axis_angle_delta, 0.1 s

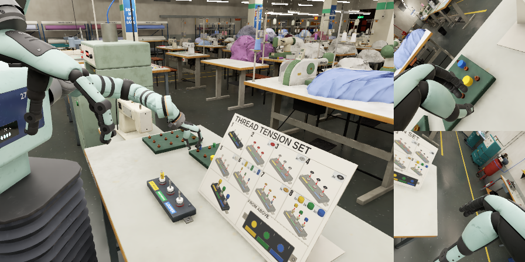R 467 -309 1225, 0 0 -100, 100 0 0, 81, tips 13 -10 103, 18 89 104, 3 90 105. L 503 358 898, 4 0 -100, -85 -52 -4, 20, tips 13 -23 104, 20 -56 105, 6 -56 105. Base. Camera 664 -575 1336, -14 92 -37, 99 15 -1

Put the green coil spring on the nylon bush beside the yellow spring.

right position: 0.0 0.0 0.0
left position: 1.1 2.8 0.0; rotation: 0.00 0.01 1.00 9.5; gripper: 2.0; thumb: 0.0 0.0 0.0; index: 0.0 0.0 0.0; middle: 0.0 0.0 0.0
base: 0.0 0.0 0.0
